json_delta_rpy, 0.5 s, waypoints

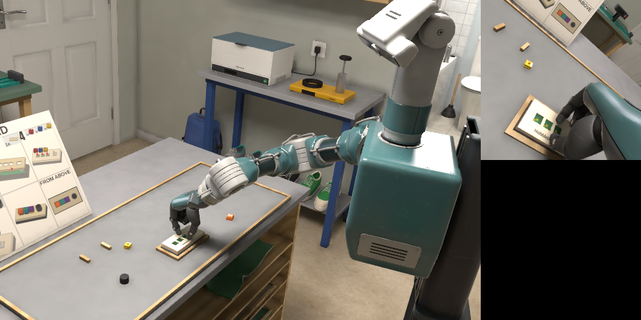R 497 -88 42, 2 0 -100, 97 -25 2, 7, tips 14 31 124, 15 62 125, 6 44 74, -10 40 66, -22 40 59. Base. Camera 90 878 762, 25 -87 -43, -95 -31 8

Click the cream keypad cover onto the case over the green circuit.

{"arm": {"position": {"x": 0.5, "y": -1.9, "z": 1.1}, "rotation": {"roll": -0.5, "pitch": 0.3, "yaw": -0.1}, "grip": 0.39, "thumb": {"thumb_x": 3.8, "thumb_y": -22.2, "thumb_z": 0.2}, "index": {"index_x": -0.3, "index_y": 20.5, "index_z": -0.8}, "middle": {"middle_x": -0.1, "middle_y": 0.0, "middle_z": 0.1}, "ring": {"ring_x": 0.0, "ring_y": 0.1, "ring_z": 0.0}, "little": {"little_x": 0.2, "little_y": -0.2, "little_z": 0.3}}, "base": {"forward": 0.1, "left": -0.1, "turn_left": 0.0}}
